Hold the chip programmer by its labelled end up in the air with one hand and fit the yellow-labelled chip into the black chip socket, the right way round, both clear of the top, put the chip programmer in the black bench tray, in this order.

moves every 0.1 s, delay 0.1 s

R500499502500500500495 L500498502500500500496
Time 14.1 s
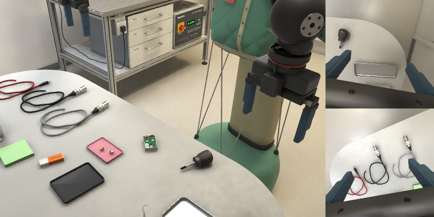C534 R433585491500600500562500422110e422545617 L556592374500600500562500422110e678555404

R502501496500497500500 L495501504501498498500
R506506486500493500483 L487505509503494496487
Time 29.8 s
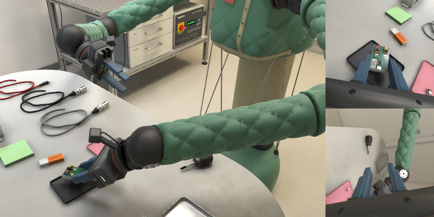C534 R477601431575538445530407477032e439614583 L450635383421557521525500597034e617581398

L500510499500500499500
L500510500
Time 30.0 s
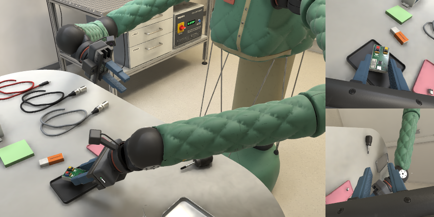C534 R477601431575538445530407477032e439614583 L450637382421557521525500597034e617581398

L500506501
L500502501499500500500
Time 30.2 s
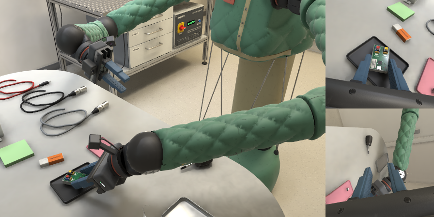C534 R477601431575538445530407477032e439614583 L450639382421558521525500597034e616582399

hold
hold
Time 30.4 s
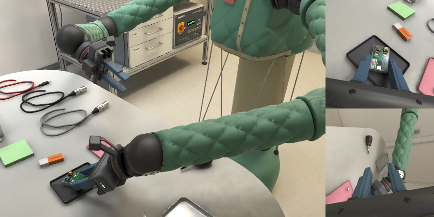C534 R477601431575538445530407477032e439614583 L450640382421558521525500597034e616583399

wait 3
L500498502
hold
hold
L500498502500500500511
hold
hold
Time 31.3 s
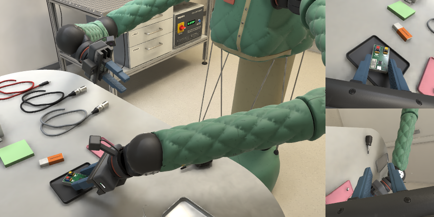C534 R477601431575538445530407477032e439614583 L450640382421558521525500597034e616583399

hold
hold
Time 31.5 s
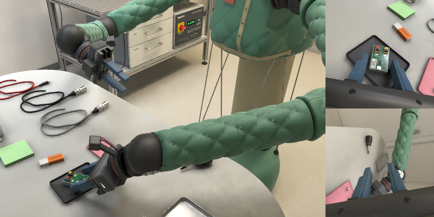C534 R477601431575538445530407477032e439614583 L450640382421558521525500597045e616583399

L502491501
L505483500
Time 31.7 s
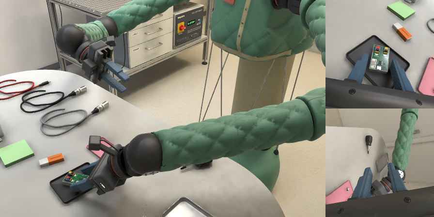C534 R477601431575538445530407477032e439614583 L450640382421558521525500597045e616583399

L511473498
R501498501 L516465497e507485497
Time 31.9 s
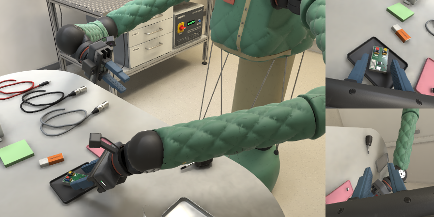C534 R477601431575538445530407477032e439614583 L451637382421558521525500597045e617582398

L520460497e512483497
L521463497
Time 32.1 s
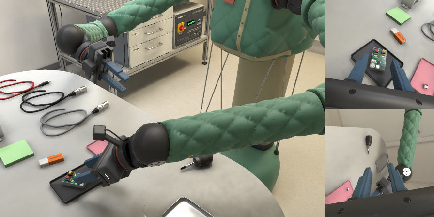C534 R477601431575538445530407477032e439614583 L455628380421558520525500597045e623575397

L517471497
L511481498
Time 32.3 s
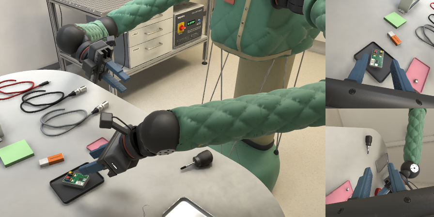C534 R477601431574538445530407477032e439614583 L459622380421558520525500597045e626573397

L506490500
hold
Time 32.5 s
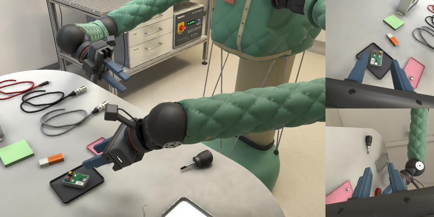C534 R477601431574538445530407477032e439614583 L461618379421558521525500597045e628572397

R500498502
hold
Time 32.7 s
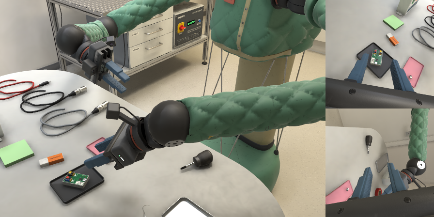C534 R477601430575538445530407477032e439614583 L462618379421558521525500597045e629572396

hold
hold
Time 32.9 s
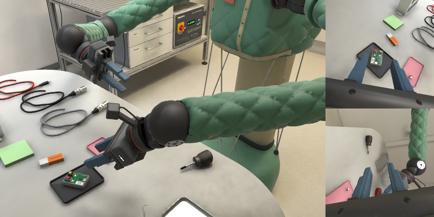C534 R477601431575538445530407477032e439614583 L462618379421558521525500597045e629572396

hold
L500498501
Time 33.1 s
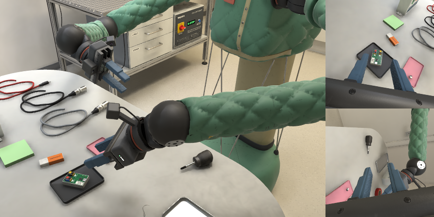C534 R477601431575538445530407477032e439614583 L462618379421558521525500597045e629572396

hold
hold
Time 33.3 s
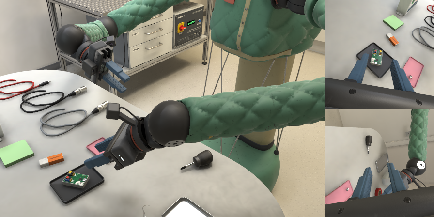C534 R477601431575538445530407477032e439614583 L462618379421558521525500597045e629572396

done
